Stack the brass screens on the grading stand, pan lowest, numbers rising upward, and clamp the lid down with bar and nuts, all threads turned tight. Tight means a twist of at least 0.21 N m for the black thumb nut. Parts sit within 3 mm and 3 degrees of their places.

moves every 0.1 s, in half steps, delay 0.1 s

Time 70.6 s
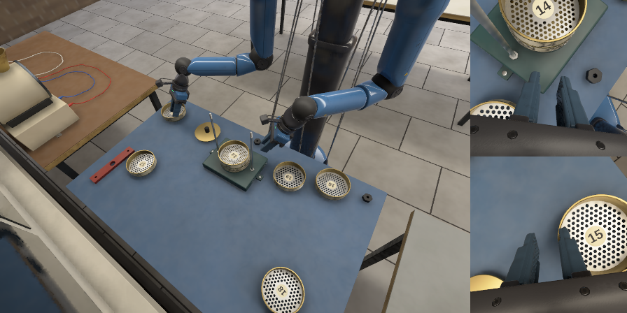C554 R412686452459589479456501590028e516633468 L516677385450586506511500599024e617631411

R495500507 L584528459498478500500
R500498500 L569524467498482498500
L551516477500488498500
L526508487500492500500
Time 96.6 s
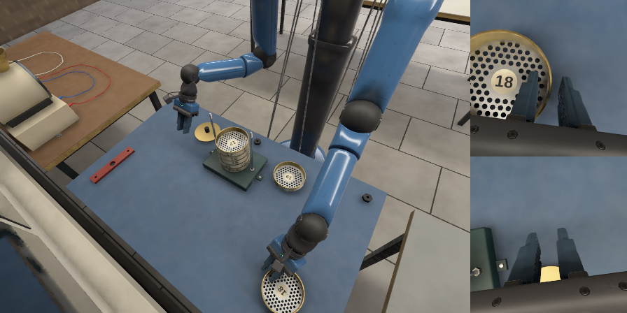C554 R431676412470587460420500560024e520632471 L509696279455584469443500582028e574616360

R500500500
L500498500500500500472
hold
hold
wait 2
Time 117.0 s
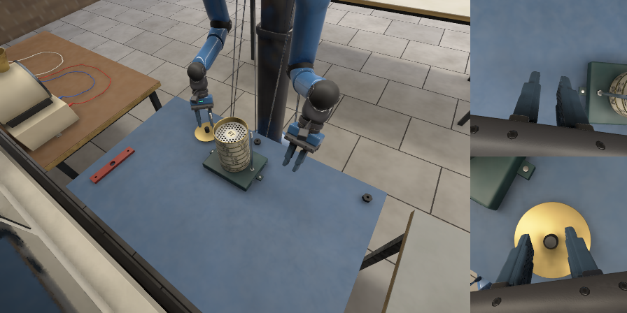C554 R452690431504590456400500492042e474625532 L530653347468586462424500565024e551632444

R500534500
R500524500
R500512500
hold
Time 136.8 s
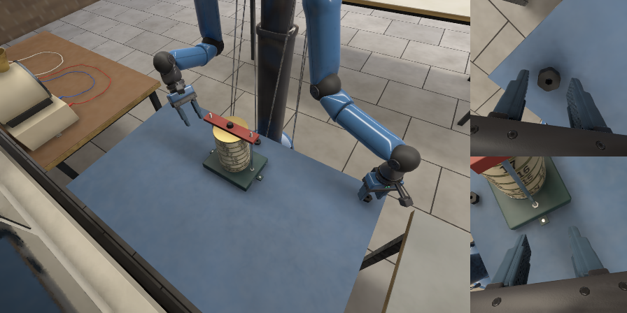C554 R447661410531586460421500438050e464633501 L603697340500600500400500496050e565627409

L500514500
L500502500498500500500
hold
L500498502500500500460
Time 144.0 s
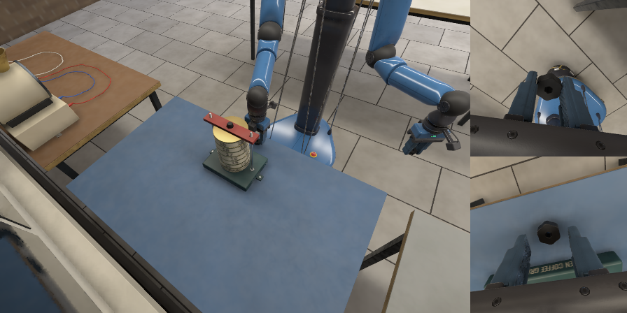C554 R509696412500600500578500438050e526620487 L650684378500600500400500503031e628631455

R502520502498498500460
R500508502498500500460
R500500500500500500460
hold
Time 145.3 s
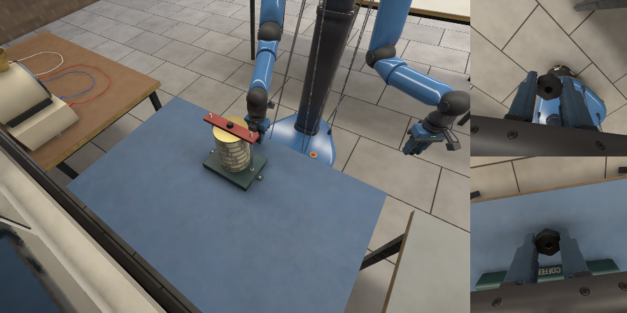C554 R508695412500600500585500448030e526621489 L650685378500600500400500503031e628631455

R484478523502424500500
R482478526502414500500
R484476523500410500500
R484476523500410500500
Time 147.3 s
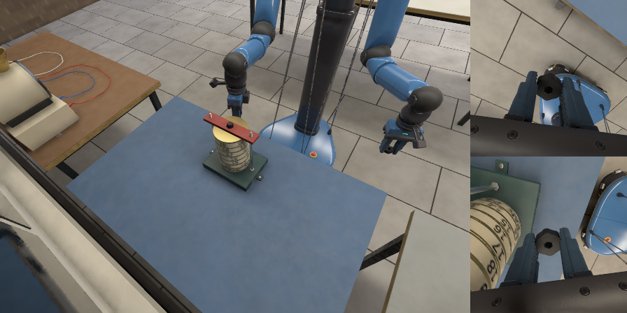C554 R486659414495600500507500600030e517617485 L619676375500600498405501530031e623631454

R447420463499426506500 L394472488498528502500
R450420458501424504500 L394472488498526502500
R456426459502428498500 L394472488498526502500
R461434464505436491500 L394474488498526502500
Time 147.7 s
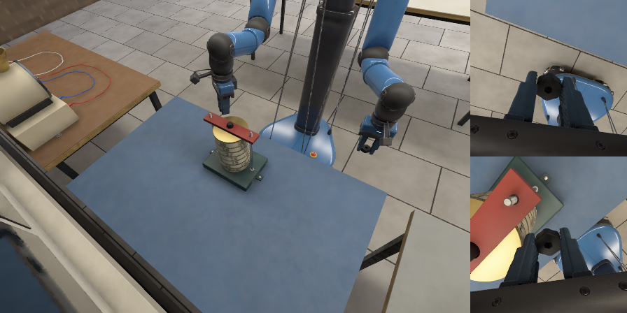C554 R477644407493600497459499591030e512610478 L599670373499600497411501546031e619630450

R471460475506450491500 L393474491498526502500
R483488483505466493500 L393472491498526502500
R490502492502482498500 L395472490499524504500
R498500498 L397472490499522504500
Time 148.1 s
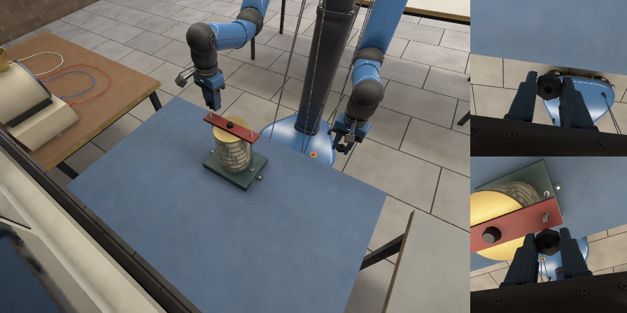C554 R470635401500600500427500569030e504598469 L575665371498600496423501563031e610627443

R502498502500500500500 L397472490498522502500
R502498502 L397470490498520502500
L395468492498518502500
L398464496500518500500
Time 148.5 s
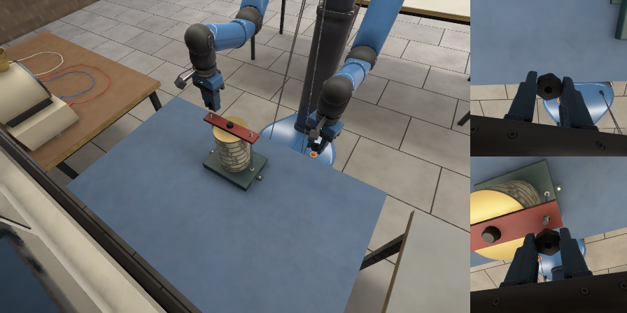C554 R470635400500600500426500567030e504598469 L550658368495600496435500576031e595619433

L400460499500518500500
L401454501500516500500
L406448507502516498500
L411440512502516498500
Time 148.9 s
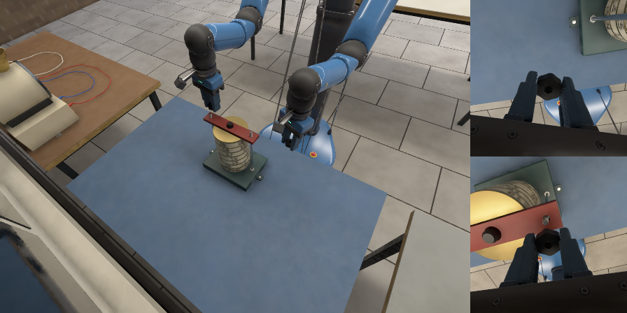C554 R470635400500600500426500567030e504598469 L530650368496600497444500583031e585612427

L416438517504514497500
L420440518503514495500
L434458518501512496500
L454480514502508498500
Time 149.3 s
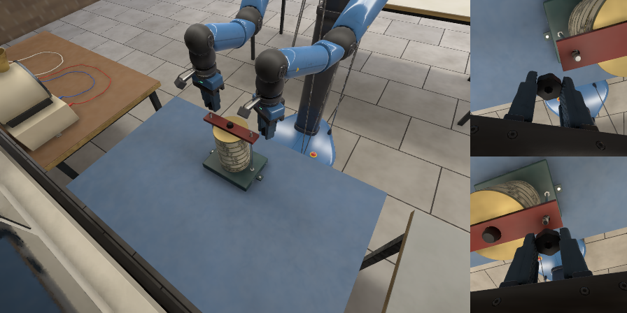C554 R470635400500600500426500567030e504598469 L509636372499600499456500590031e567595423

L477492508
L494496503
hold
hold
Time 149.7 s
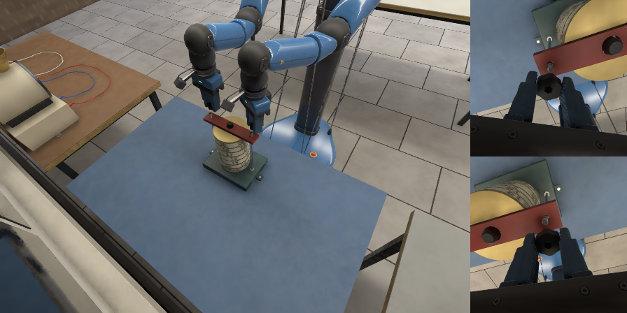C554 R470635400500600500426500567030e504598469 L504635374500600500458500591031e565592423

hold
hold
R493500493 L493500497
R488502488 L487502494
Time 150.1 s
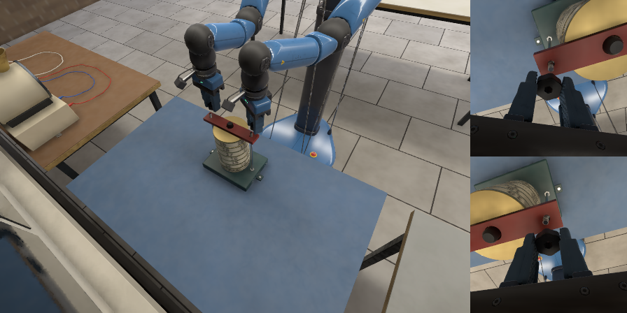C554 R470635400500600500426500567030e504598469 L504635374500600500458500591031e565592423

R487504486 L487504494
R490506488 L489506496
R494506491 L493508497
R500508498 L498508500
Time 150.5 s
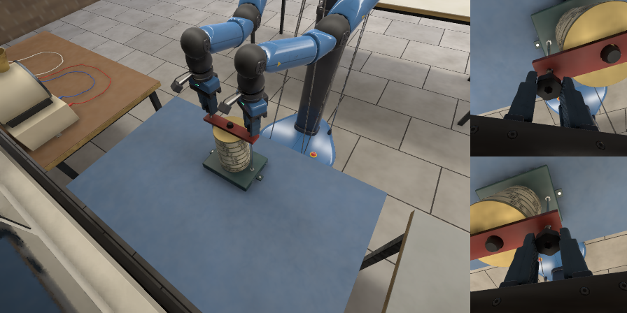C554 R467636397500600500426500567030e502594467 L502636372500600500458500591031e563589422

R500512502 L500512502
R500518502 L500518502
R500522500 L500522500
R500524500500508500500 L500522498500508500500
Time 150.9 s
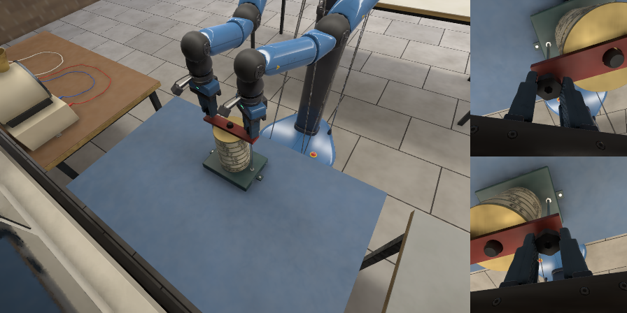C554 R467639397500600500426500567030e503595467 L502639372500600500458500591031e563589422

R500514498500546500500 L500514500500548500500
R500510498500586500500 L500510500500588500500
R500510498500606500500 L500510500500606498500
R500510498500610500500 L500510500500610498500
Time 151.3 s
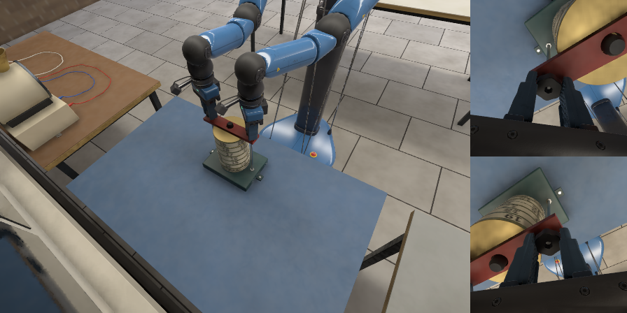C554 R467641397500600500452500588030e502595467 L501641372499600500491500600031e563589422

R498510498500610500500 L500510500500610498500
R498510498500610500500 L500510500500610500500
R498510498500610500500 L500510500502612500500
R498510498500610500500 L500510500500612498500
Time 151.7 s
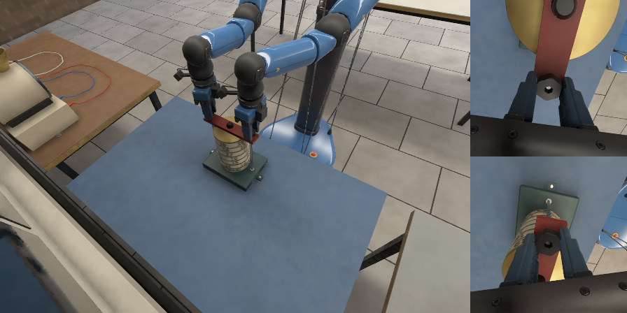C554 R467641397500600500532500595030e503595467 L501641372499600500567501574031e563589422

R498510498500610500500 L500510500500610498500
R498510498500610500500 L500510500502610498500
R498510498500610500500 L500510500502610498500
R498510498500610500500 L500510500502612498500
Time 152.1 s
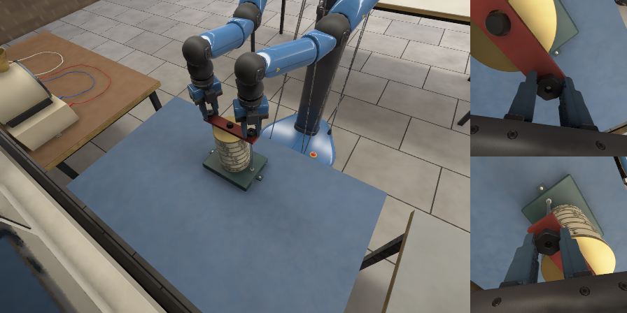C554 R467641397500600500595500531030e502594467 L501641372500600500600500490031e563589422

R496510499500610500500 L500510500500612498500
R496510499500612500500 L500510500500612498500
R496510499500612500500 L500510500502612498500
R496510501500610500500 L500510500502610498500
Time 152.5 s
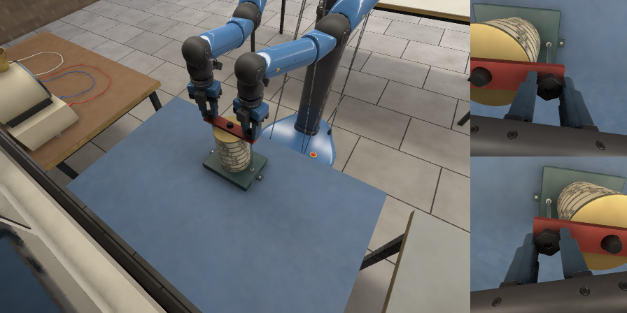C554 R467641397500600500587500450030e502594467 L501641372499600500559500419031e563589422

R496510501500610500500 L500510500500610498500
R498508500500610500500 L500510500500610498500
R498508500500610500500 L500508500500612498500
R498508500500610500500 L500508500500612498500
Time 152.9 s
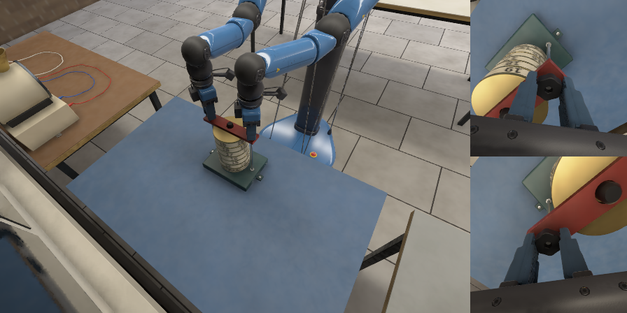C554 R466641397500600500522500403030e502594467 L501641372500600500481500402031e563589422

R498506500498610500500 L500506500500610498500
R498506500498610500500 L500506500500610500500
R498504500500612500500 L500504500500612500500
R498504500500610500500 L500504500500610500500
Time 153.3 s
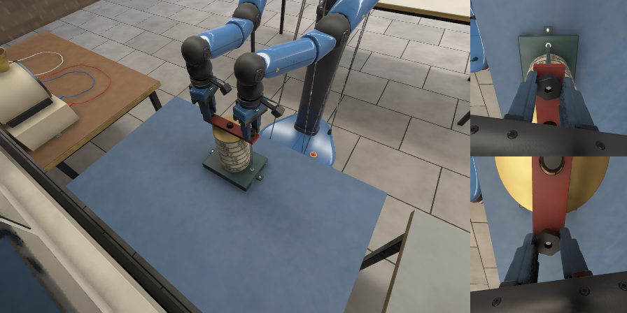C554 R466641397500600500443500418030e502594467 L501641372500600500414500449031e563589422

R498502500500610500500 L500502500500610500500
R500502500500612500500 L500502500500612500500
R500500500500610500500 L500500500500610500500
R500500500500602500500 L500500500500602500500
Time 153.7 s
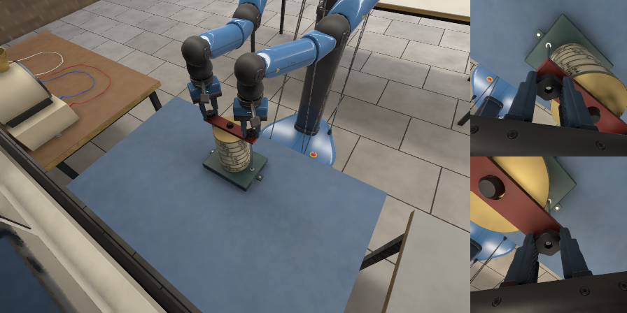C554 R467641397500600500403500476030e502595467 L501641372500600500402500519031e563590422

R498500500500564500500 L500500500500564500500
hold
R498498500500504500500
hold
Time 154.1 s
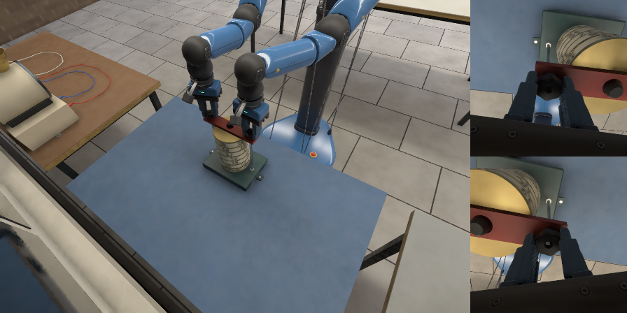C554 R467641397500600500403500525030e503595468 L501641372500600500422500563031e564590422

hold
R498500500500500500512 L500500500500500500511
hold
hold
hold
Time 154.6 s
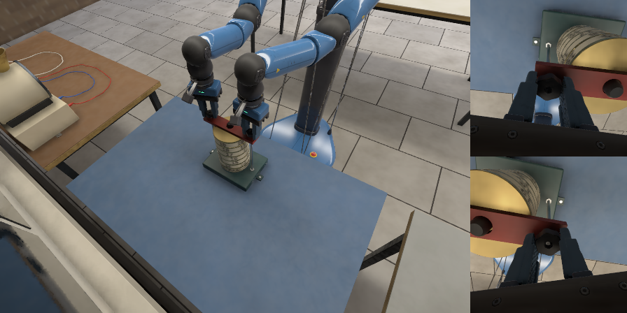C554 R467641397500600500403500525031e503595468 L501641372500600500423500563032e564590422

R500498500500492500500 L500500500500492500500
R500498500500454500500 L500498500500456500500
R502498500500414500500 L500498502500416500500
R502500500500398500500 L500500502500398500500
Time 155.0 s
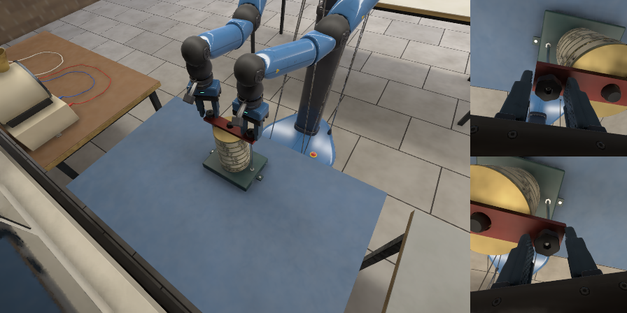C554 R466641397500600500401500511042e502595467 L501641372500600500414500551042e563589422

R500500500500396500500 L500500500500394500500
R500500500500394500500 L500500500500394498500
R500500500500394500500 L500500500500394500500
R500500500500394500500 L500500502500394500500
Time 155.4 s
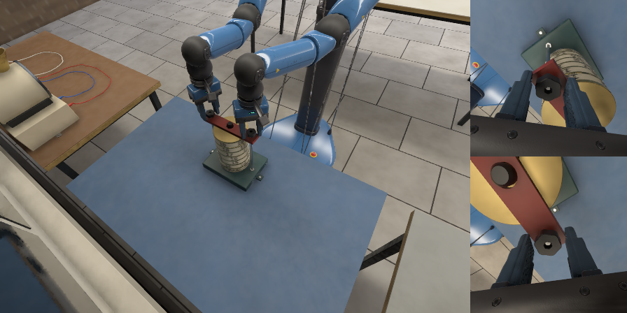C554 R467641397500600500429500430042e502595467 L501641372500600500406500466042e563589422

R500500502500394500500 L502500502500394500500
R502498502500394500500 L500498500500394500500
R502500500500394500500 L500498500500394500500
R500500500500394500500 L500500500500396500500
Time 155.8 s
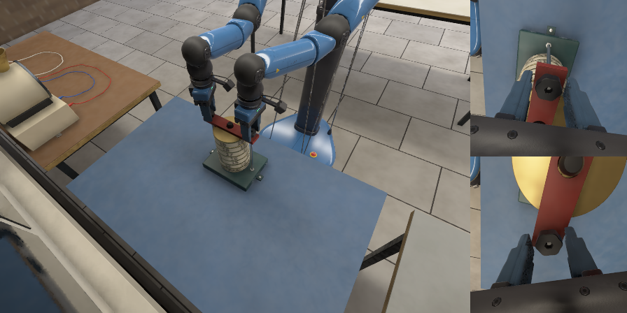C554 R467641397500600500502500400042e503595467 L501641372500600500460500408042e563589422

R500500500500394500500 L500500500500394500500
R500498500500394500500 L500500502500394500500
R500498500500394500500 L502500502500394500500
R500500500500394500500 L502500500500394500500
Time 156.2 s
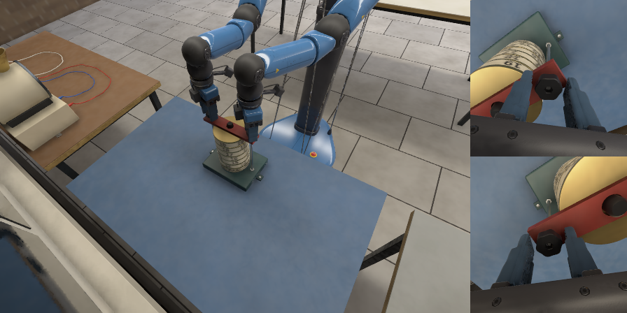C554 R467641397500600500566500425042e503595467 L501641372500600500529500404042e563589422

R500500502500394500500 L500498500500394500500
R500500502500394500500 L500498500500394500500
R500500500500394500500 L500500502500394500500
R500500500500394500500 L500500500500394500500
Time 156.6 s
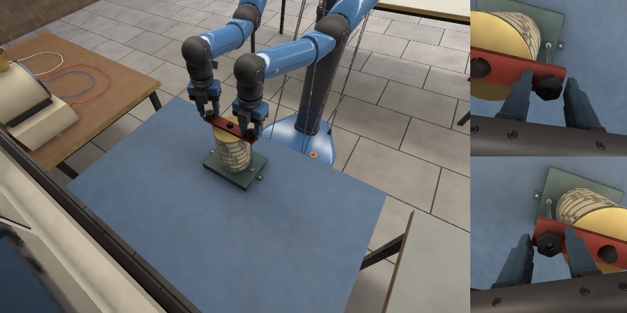C554 R467641397500600500600500496042e502595468 L501641372500600500589500454042e563589422

R502498500500396502500 L500500500500396500500
R502500500500396502500 L500498500500394500500
R500500500500394500500 L500500502500394500500
R500498500500394500500 L500500502500394500500
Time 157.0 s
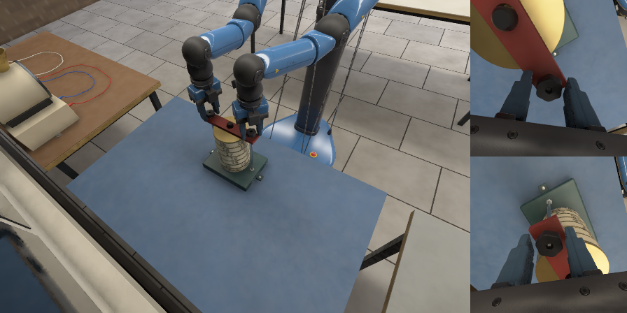C554 R467641397500600500572500569042e503595467 L501641372500600500594499533042e563589422

R500498500500394500500 L500500500498394500500
R500500502500394500500 L500498500498394500500
R500500502500402500460 L500500500500402500460
R500500500500438500460 L502500500500440500460
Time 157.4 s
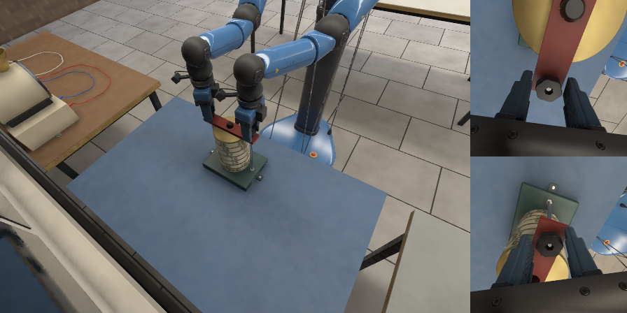C554 R467641397500600500491500600042e502595467 L501641372500600500533500594042e563589422

R500500500500480500460 L502498500500480500460
R502500500500498500500
R502500500500500500469
L500500500500500500470
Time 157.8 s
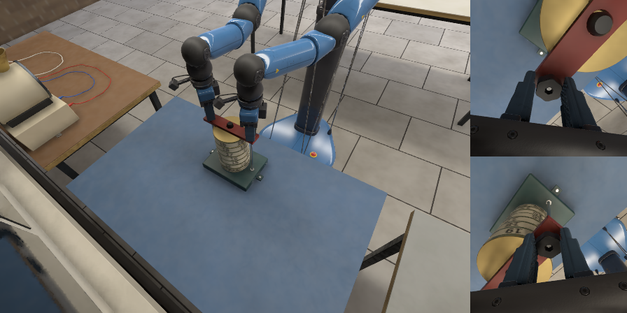C554 R466641397500600500473500596031e502595467 L501641372500600500516500599030e563589422

R502500500500508500500 L500500500500508500500
R502504500500544500500 L500504500500544500500
R502506500500584500500 L500506500500584500500
R502508500500604500500 L500508500500602500500
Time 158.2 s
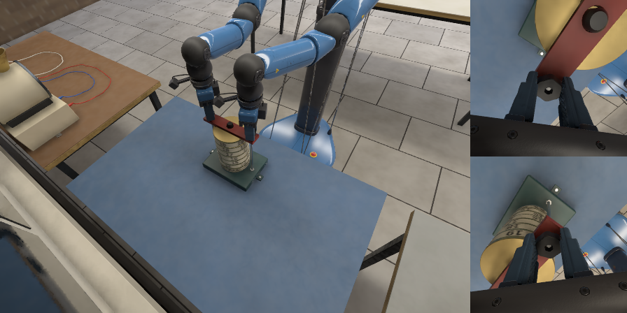C554 R466641397500600500487500599031e502594467 L501641372501600500530500595030e563589422

R502508500500608500500 L500508500500606500500
R502508500500608500500 L500508500500608500500
R502508498500608500500 L500508500500608500500
R502508498500606500500 L500508500500608500500
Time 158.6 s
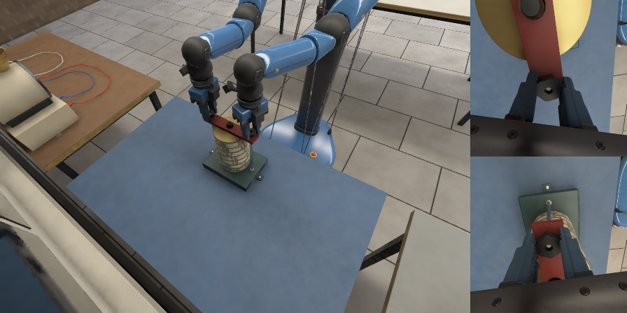C554 R466641397500600500561500579031e502595467 L501641372500600500589500546030e563589422

R500508498500606500500 L500508500502608500500
R500508498500608500500 L500508500502606500500
R499508496500608500500 L500508500502606500500
R499508496500608500500 L500508500502608500500
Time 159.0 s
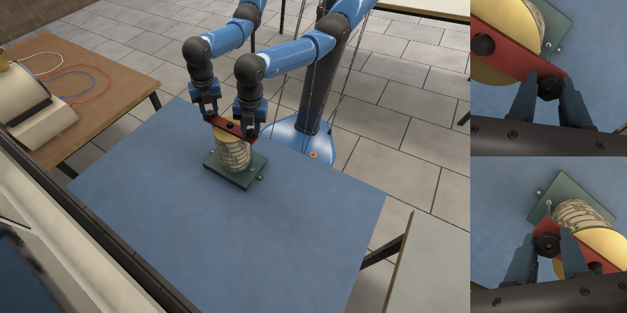C554 R467641397500600500600500501031e502595467 L501641372500600499591500459030e563589422

R499508496500608500500 L500508500502608500500
R497508496500606500500 L500508500502606500500
R497508496500608500500 L500508500502606500500
R497508496500608500500 L500508500500608498500
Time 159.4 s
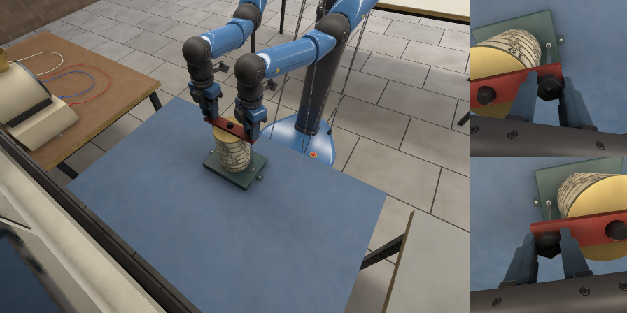C554 R467641397500600500570500429031e502595467 L501641372500600500534500406030e563589422

R495508497500608500500 L500508500500608498500
R496506499500608500500 L500508500500608498500
R496506499500608500500 L500506500500608498500
R496506499500608500500 L500506500500606498500
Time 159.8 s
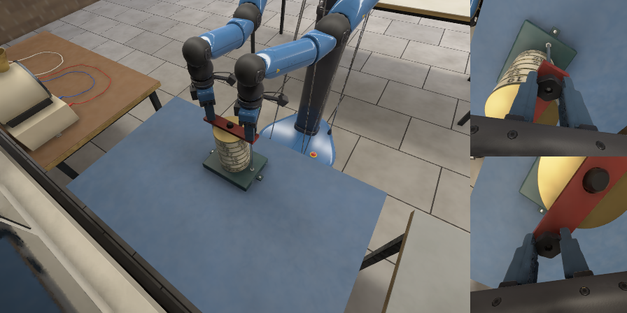C554 R467641397500600500507500400031e502595467 L501641372500600500464500407030e563589422

R496504499500608500500 L500504500500606498500
R496504501500608500500 L500504500500608498500
R496502501500608500500 L500504500500608498500
R496502501500608500500 L500502500500606500500
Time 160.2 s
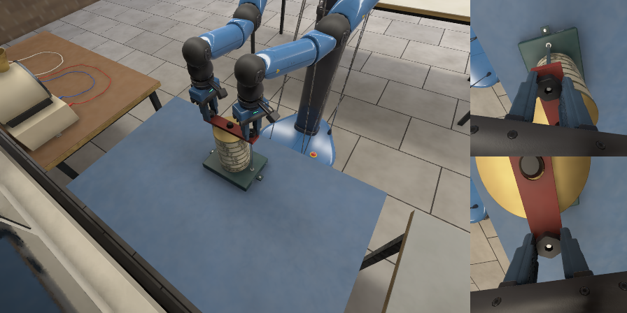C554 R467641397500600500426500433031e502595467 L501641372500600500404500471030e563589422

R496502503500608500500 L500502500500606500500
R498500502500608500500 L500500500500608500500
R498500502500600500500 L500500500500598500500
R498500502500564500500 L500500500500560500500
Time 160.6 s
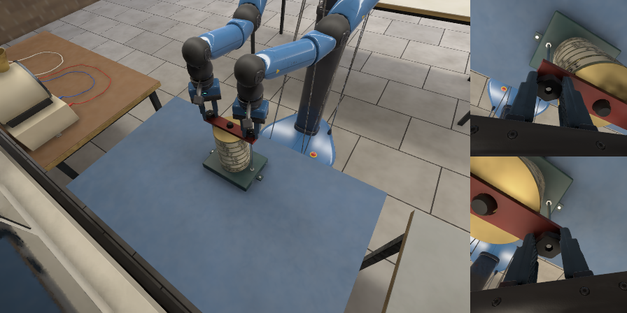C554 R467641397500600500400500498031e502595467 L501642372500600500408500540030e563589422

L500500500500522500500
hold
hold
R498500502502500500511 L500500500500500500512
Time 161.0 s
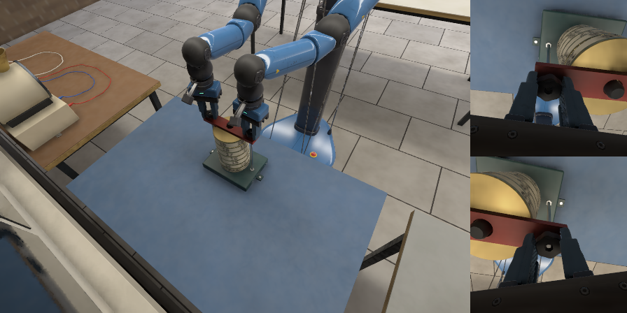C554 R467641397500600500403500525031e502595467 L501642372500600500423500564030e563589422

hold
hold
hold
hold
